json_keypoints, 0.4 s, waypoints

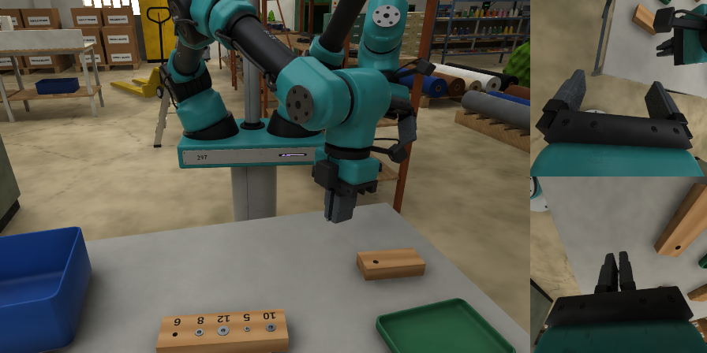R 705 130 56, 5 -5 -100, 88 48 2, 7. L 547 257 136, 69 -5 -73, 22 -94 27, 94. Camera 1216 -15 369, -90 4 -43, 5 100 -1
{"right": {"points": [699.1, 136.5, 176.0, 692.8, 123.8, 56.1, 716.4, 136.7, 56.5]}, "left": {"points": [464.8, 263.0, 223.4, 559.3, 203.2, 151.6, 534.8, 310.2, 120.8]}}

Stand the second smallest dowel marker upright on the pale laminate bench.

{"right": {"points": [704.0, 147.3, 171.4, 719.7, 119.0, 55.2, 744.2, 116.1, 62.0]}, "left": {"points": [465.0, 263.0, 223.3, 559.4, 203.2, 151.6, 534.9, 310.1, 120.7]}}
